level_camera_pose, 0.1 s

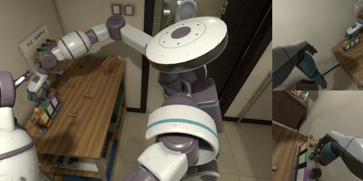R -579 754 689, -20 98 3, -51 -8 -86, 14, tips 21 41 153, 34 76 154, 8 74 154. L -403 455 275, 0 100 0, 98 0 -20, 119, tips 21 14 152, 30 -130 154, 6 -130 154. Base. Camera 1761, 1 70 71, 100 -1 0
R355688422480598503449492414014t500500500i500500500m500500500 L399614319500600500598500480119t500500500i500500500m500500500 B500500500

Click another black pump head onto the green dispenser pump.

R355691423480598503449492414000t504531488i497485495m499484493
